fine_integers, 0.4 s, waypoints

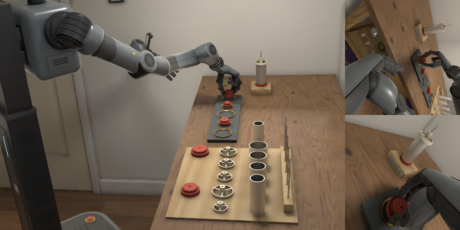R 765 -193 57, 0 -1 -100, 97 -26 0, 35, tips 17 19 123, 26 70 124, 6 73 125, -14 43 56. L 633 96 136, -33 -94 3, -68 26 68, 96, tips 17 13 122, 29 -106 123, 6 -107 125, -18 -107 121. Base. Camera -513 -1656 821, 50 76 -41, 81 -58 -8
76549,-19278,5721,24932,19069,-126,3547,1697,1931,12341,2559,6959,12442,560,7297,12504,-1356,4279,5630,63257,9551,13643,13009,-8492,3765,9600,1687,1264,12196,2906,-10598,12349,560,-10690,12459,-1799,-10703,12099,0,0,0

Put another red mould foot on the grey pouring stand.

76589,-19297,5421,24926,19058,-50,2068,1804,2977,12170,2566,6564,12326,560,6404,12208,-1351,4326,5637,63213,9528,13676,13056,-8527,3763,9600,1685,1264,12196,2906,-10597,12349,560,-10689,12459,-1799,-10703,12099,2,-3,-1
